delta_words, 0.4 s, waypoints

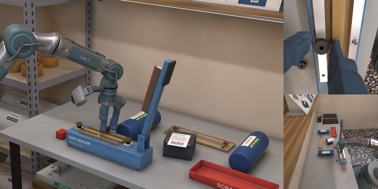R -121 756 1644, -10 99 -8, -76 -12 -64, 32. Base. Camera 854, 1 34 94, 100 -4 0

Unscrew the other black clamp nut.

R left 3 away 14 cw 56 B500500500
